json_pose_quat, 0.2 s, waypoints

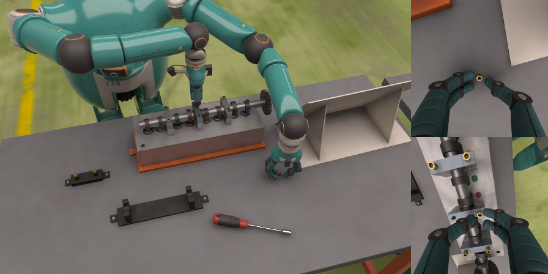R 344 179 176, 0 -1 -100, -95 31 -1, 12, tips 0 -15 145, 12 15 147, -12 14 146. L 608 356 17, 0 0 -100, 45 89 0, 17, tips 0 18 145, 12 -17 147, -12 -17 146. Base. Camera 1097 -94 991, -58 23 -78, 38 92 -1
{"right": {"position": [0.344, 0.179, 0.176], "rotation": [0.003, 0.586, -0.810, 0.006], "gripper": 0.012, "thumb": [0.000, -0.015, 0.145], "index": [0.012, 0.015, 0.147], "middle": [-0.012, 0.014, 0.146]}, "left": {"position": [0.608, 0.356, 0.017], "rotation": [0.001, -0.233, -0.973, -0.001], "gripper": 0.017, "thumb": [0.000, 0.018, 0.145], "index": [0.012, -0.017, 0.147], "middle": [-0.012, -0.017, 0.146]}, "base": [0.000, 0.000, 0.000]}

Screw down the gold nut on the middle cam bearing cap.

{"right": {"position": [0.341, 0.180, 0.175], "rotation": [0.002, 0.770, -0.638, 0.006], "gripper": 0.013, "index": [0.012, 0.015, 0.146]}, "left": {"position": [0.608, 0.356, 0.016], "rotation": [0.002, -0.232, -0.973, -0.001], "gripper": 0.018, "thumb": [0.000, 0.018, 0.146], "index": [0.012, -0.016, 0.147], "middle": [-0.012, -0.016, 0.146]}}
